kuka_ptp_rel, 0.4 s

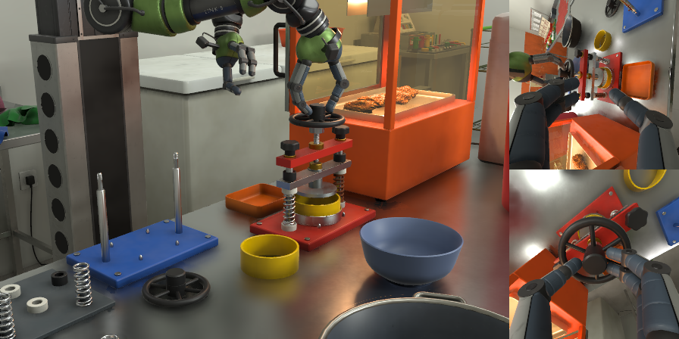R joints -26 19 83 23 -69 144, 570 59 251, 0 0 -100, -50 -86 0, 32, tips 0 -25 145, 12 24 146, -12 23 146. L joints -9 -43 134 17 -75 -13, 322 109 272, 75 -43 -50, -55 2 -84, 40, tips 0 29 145, 12 -28 146, -12 -28 146. Torso joints 837. Base. Camera 1282 -932 488, -63 72 -29, 75 66 0

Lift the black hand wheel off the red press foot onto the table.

R: GRIP(8.7)
R: SET_thumb({thumb_x 0.0, thumb_y 20.4, thumb_z -7.3})
R: SET_index({index_x 0.0, index_y -15.0, index_z -4.3})
R: SET_middle({middle_x 0.0, middle_y -16.4, middle_z -5.0})
L: PTP_REL {A1 0.06, A2 0.01, A3 -0.01, A4 0.02, A5 -0.02, A6 -0.06}
L: GRIP(40.2)
